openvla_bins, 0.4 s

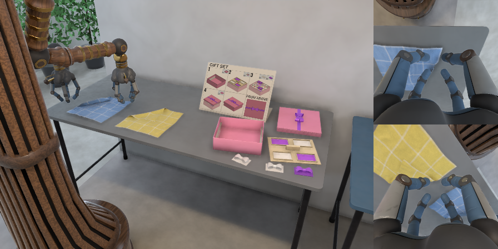R -326 -143 1633, 3 85 52, -89 -21 40, 48, tips 0 -34 179, 34 0 179, 0 34 179, -34 0 179. L -700 -158 1768, 4 85 52, -94 20 -26, 48, tips 0 34 179, 34 0 179, 0 -34 179, -34 0 179. Base. Camera 858, -3 -86 -52

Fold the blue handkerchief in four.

128 128 128 128 128 128 63 128 128 128 128 128 128 128 128 128 128 128 128 123 131 126 128 131 132 63 128 128 128 128 128 128 128 128 128 128 128 128 128 128 128
